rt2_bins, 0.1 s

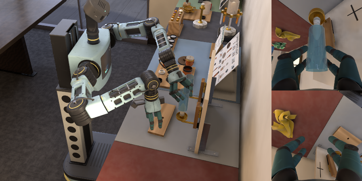R 434 -379 1022, 11 1 -99, -36 93 -3, 60, tips 19 -38 131, 19 38 131, -19 38 131, -19 -38 131. L 559 -185 1024, 50 -56 -66, 75 66 1, 42, tips 19 29 130, 19 -29 130, -19 -24 130, -19 24 130. Base. Camera 526 -1338 1950, -14 77 -62, 98 18 0

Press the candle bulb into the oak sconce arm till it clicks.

0 128 128 128 128 128 128 117 128 128 128 128 128 128 128 128 128 128 128 128 128 128 120 128 128 128 193 128 128 128 128 128 128 128 128 128 128 128 128 128 128 128
